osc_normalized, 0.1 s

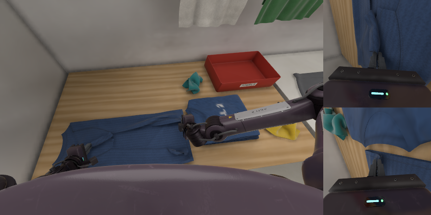R 425 -115 48, 65 9 -75, -74 -10 -66, 2. L 291 365 32, 70 9 -71, -70 -10 -70, 4. Base. Head 0 58. Camera 122 1 676, 53 0 -85, 0 -100 0

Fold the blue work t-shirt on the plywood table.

[-0.031, -0.009, 0.001, -0.004, -0.013, -0.002, 1.00, -0.005, 0.003, 0.001, 0.000, 0.000, 0.000, 0.96, 0.000, 0.000, 0.000, 0.000, 0.000]
